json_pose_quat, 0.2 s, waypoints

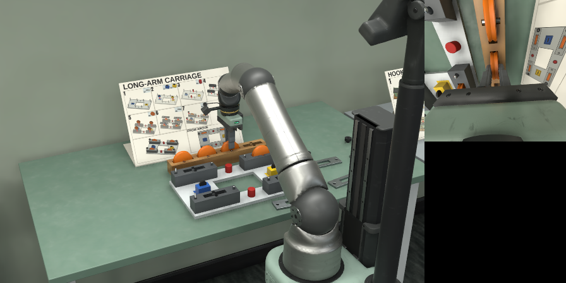R -36 -649 66, 0 0 -100, 1 -100 0, 15. Base. Camera 704 950 959, -35 -82 -45, -92 40 -3
{"arm": {"position": [-0.036, -0.649, 0.066], "rotation": [0.001, 1.000, 0.003, -0.001], "gripper": 0.015}, "base": [0.000, 0.000, 0.000]}

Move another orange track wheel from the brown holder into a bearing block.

{"arm": {"position": [-0.041, -0.636, 0.116], "rotation": [0.002, 1.000, 0.007, -0.001], "gripper": 0.000}}
